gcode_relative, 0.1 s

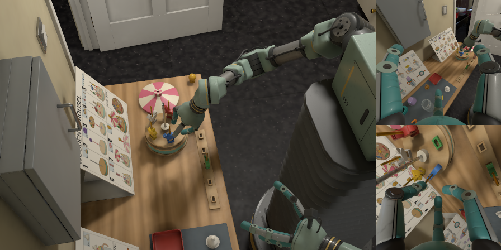R 566 -212 175, 42 -7 -90, -28 94 -21, 31, tips 0 -36 147, 15 9 146, -15 8 146. L 424 251 451, 67 -70 -25, -61 -71 34, 142, tips 0 82 147, 71 -41 147, -71 -41 147. Base. Camera 649 609 1406, -8 -56 -82, -99 17 -2

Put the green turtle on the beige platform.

T1 G91 G1 X-7.4 Y5.5 Z-3.9 A-0.5 B-0.6 C5.8 S31.0
